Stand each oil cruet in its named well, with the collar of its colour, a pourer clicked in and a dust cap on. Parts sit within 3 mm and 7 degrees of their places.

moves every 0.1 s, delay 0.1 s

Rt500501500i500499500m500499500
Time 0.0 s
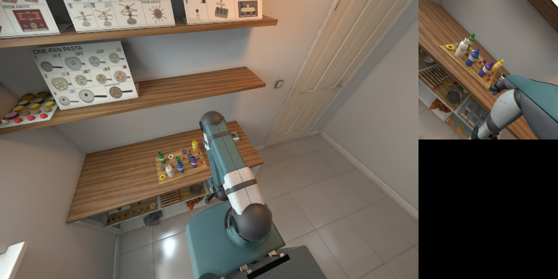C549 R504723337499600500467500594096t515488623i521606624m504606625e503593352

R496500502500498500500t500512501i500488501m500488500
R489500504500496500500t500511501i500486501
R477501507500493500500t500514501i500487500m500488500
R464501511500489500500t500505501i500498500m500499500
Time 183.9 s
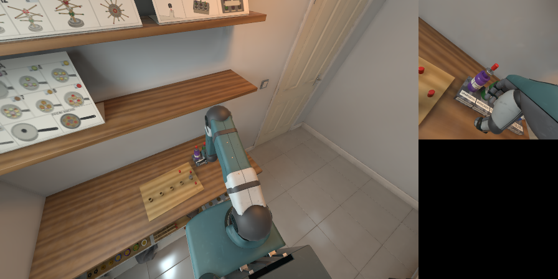C549 R490727392501600500470500595044t515518624i521576625m504576625e508586351

R457517468500489500500
R458518468499489500500
R460519469500489500500
R464520471500490501500
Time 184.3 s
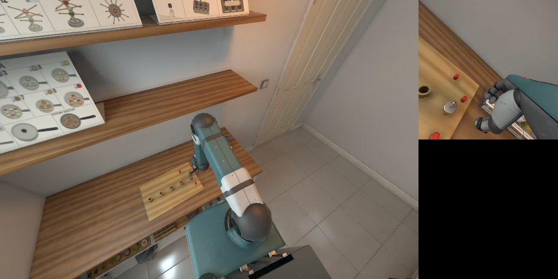C549 R473734379501600500454501589044t515518624i521576625m504576625e495593348

R474518480500493501500
R486515489500496500500
R494508496
R498503499
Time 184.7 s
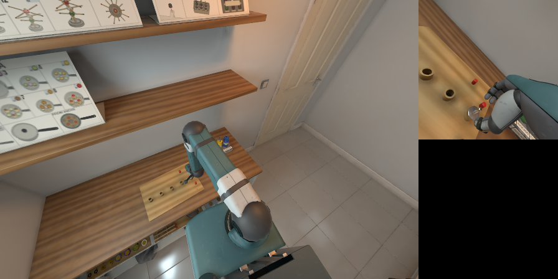C549 R464741372501600500446500584044t515518624i521576625m504576625e486600345

hold
hold
hold
hold
R499506500
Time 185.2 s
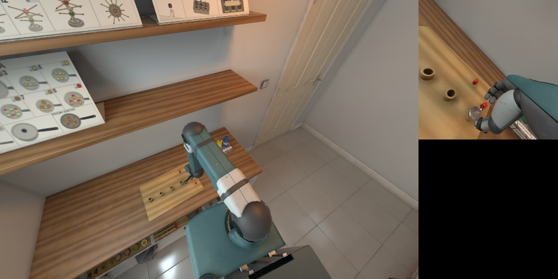C549 R463742372500600500446500584044t515518624i521576625m504576625e485601345

R499513499
R499520499500500500500
R500524500
R500520500
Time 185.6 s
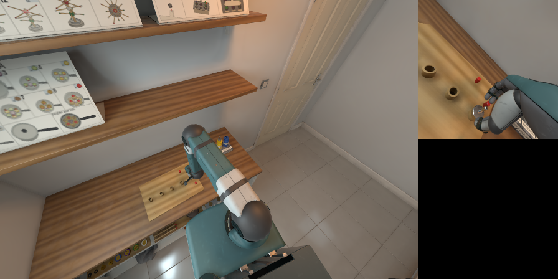C549 R463747372500600500446500584044t515518624i521576625m504576625e485606345

R500513500
hold
hold
R500500500
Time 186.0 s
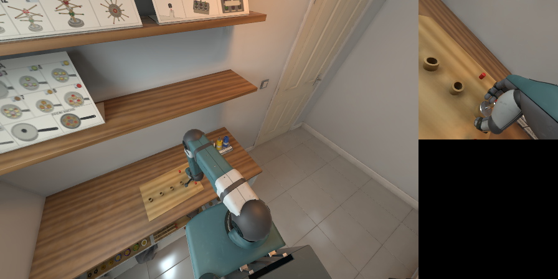C549 R463753372500600500446500584044t515518624i521576625m504576625e484612346

hold
Rt500506500i500495500m500495500
Rt500512500i500489500m500489500
Ri500489500m500489500
Rt500509500i500490500m500490500
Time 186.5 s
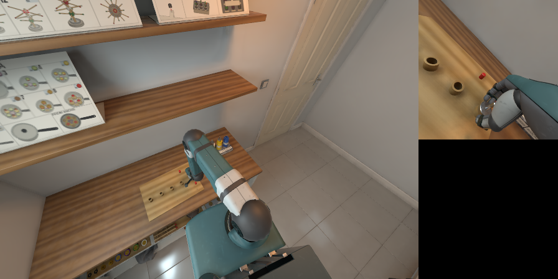C549 R463753372500600500446500584029t515525624i521569625m504569625e484612346

Rt500502499i500499499m500501499
Rt501508498i500497499m500500499
Rt501515495i500494497m500498498
Rt501513497
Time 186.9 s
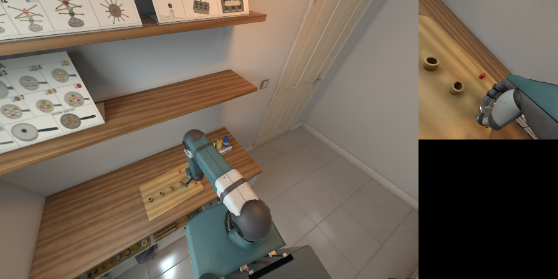C549 R463753372500600500446500584026t515527624i521567625m504568625e484612346

Rt501514497i500490498m500494499
Rt501513497
Rm500494498
hold
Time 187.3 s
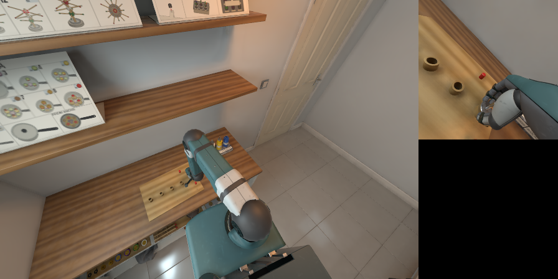C549 R463753372500600500446500584024t515528624i522566625m504568625e484612346

hold
R500491500
R502482501
R509477507500503500500
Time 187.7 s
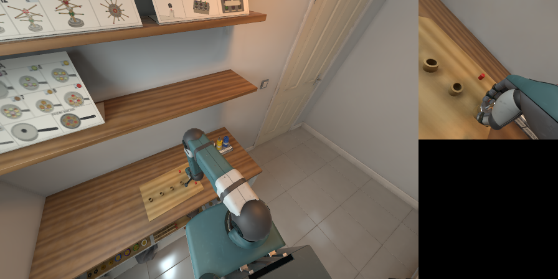C549 R463750372500600500446500584024t516528624i522566625m504568625e484611346

R518476514500505500500
R529478522500509500500
R539481530500511500500
R544483533500513500500
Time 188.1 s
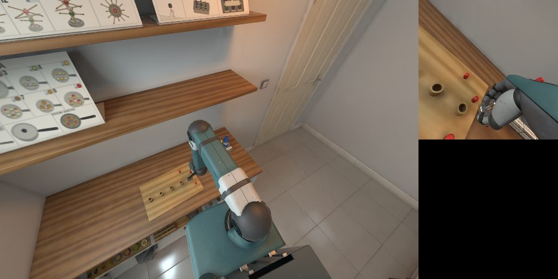C549 R472741379500600500454500589024t516528624i522566625m504568625e490601348

R545484534500513500500
R545484535500512500500
R546485534500512499500
R546484535500511499500
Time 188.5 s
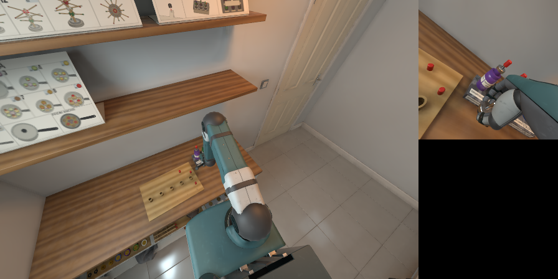C549 R490734393499600500472500596024t516528624i522566625m504568625e505595353

R546484534500511500500
R546484534500511500500
R546485534500510500500
R546485535500509499500
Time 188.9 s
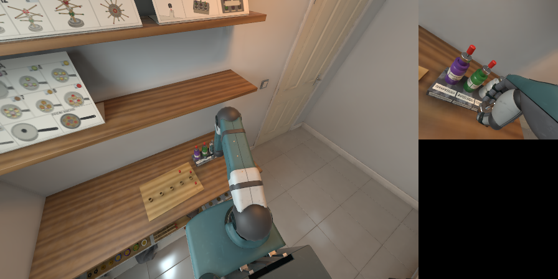C549 R509727407499600500488500599024t516528624i522566625m504568625e518591355

R544485536500509499500
R541484539501508500500
R537484542501507500500
R530485546500505500500
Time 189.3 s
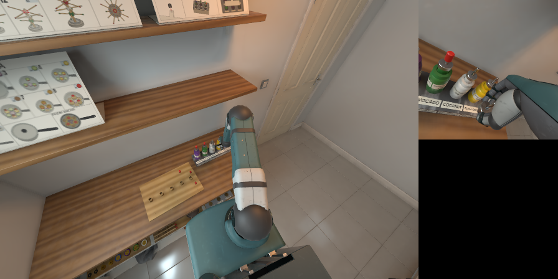C549 R526721423500600500500500600024t516528624i522566625m504568625e529589355

R524486550500504500500
R517487551
R512491547501501500500
R507498534
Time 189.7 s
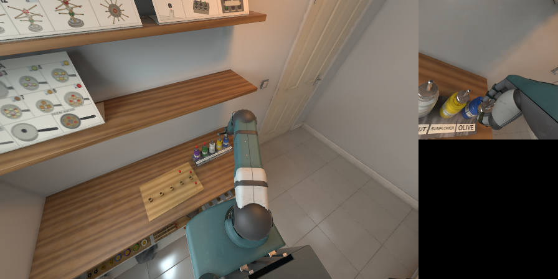C549 R535715444500600499505501600024t516528624i522566625m504568625e534595357

R504504519501500500500
R502504508
R501502503
hold
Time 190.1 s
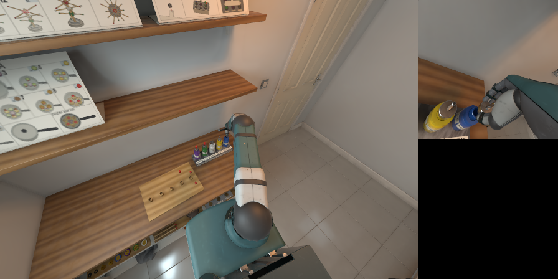C549 R537716452500600500506500600024t516528624i522566625m504568625e535604358

hold
R500500500
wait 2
R499503500
R498506500
R498508500
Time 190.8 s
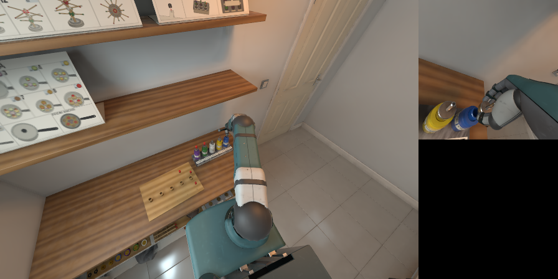C549 R537717452500600500506500600024t516528624i522566625m504568625e535604359

R499509500
R500510500
R500511499t500513496i498491497m501494498
R500510499
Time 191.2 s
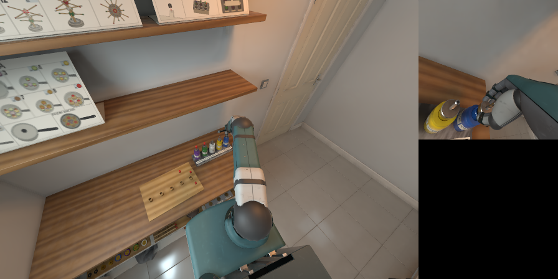C549 R536720452500600500506500600024t516528624i522566625m504568625e535608359

R500507500
R500504500
hold
hold
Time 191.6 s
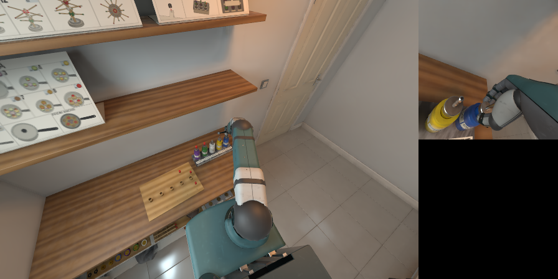C549 R536724452500600500506500600025t515527624i520566625m504567625e535611359

R500503500t501517495i500490497
R500505500t502523493i500486496m501492498
R500507500t502524492
R500510500t502525492i500485496m501491498
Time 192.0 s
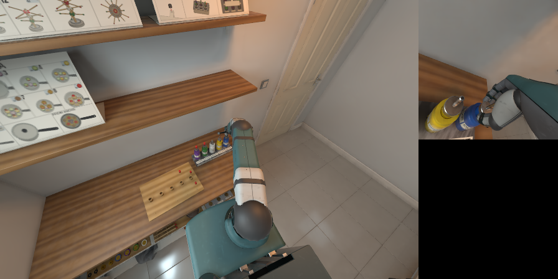C549 R536724453500600501506499600024t515527624i521565625m504567625e535611360

R500511499
R500511499i499486495
Rm500490497
hold
